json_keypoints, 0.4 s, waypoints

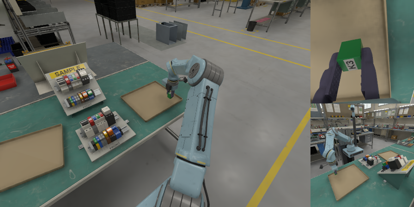R 524 -430 64, 1 0 -100, -100 1 -1, 27. Base. Camera 5 131 653, 58 -48 -66, -63 -77 0
{"arm": {"points": [522.7, -429.6, 183.6, 547.1, -429.7, 63.8, 500.3, -429.4, 63.4]}, "base": [0.0, 0.0, 0.000]}

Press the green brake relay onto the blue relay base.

{"arm": {"points": [511.6, -271.6, 214.6, 531.7, -271.5, 94.8, 492.9, -271.3, 94.5]}, "base": [0.0, 0.2, 0.000]}
